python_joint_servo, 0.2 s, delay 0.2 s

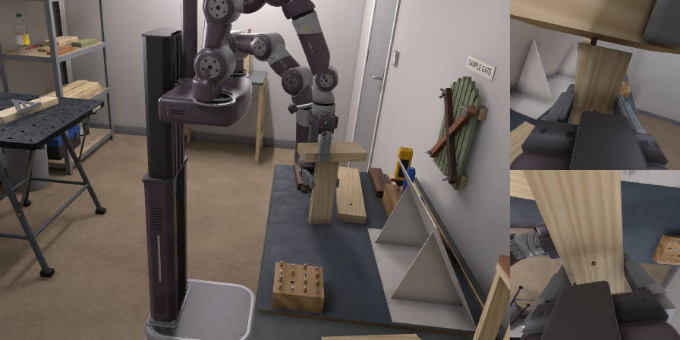R joints 5 7 50 96 0 27 -20, 384 -220 1100, 0 0 -100, 27 -96 0, 94. L joints -31 84 30 61 -44 -88 4, 418 -208 995, 26 -97 3, -97 -26 0, 70. Torso joints 911. Base. Camera 281 -1456 1572, -6 91 -41, 99 9 6
right.servo_j([0.093, 0.115, 0.881, 1.675, -0.006, 0.469, -0.357])
right.gripper.move(0.094)
left.servo_j([-0.545, 1.458, 0.530, 1.057, -0.763, -1.528, 0.065])
left.gripper.move(0.070)
torso.move(0.911)
base.move(0.000, 0.000, 0.000)

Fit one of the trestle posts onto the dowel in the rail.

right.servo_j([0.076, 0.161, 0.856, 1.620, -0.006, 0.500, -0.341])
left.servo_j([-0.545, 1.460, 0.529, 1.057, -0.764, -1.519, 0.062])
left.gripper.move(0.059)
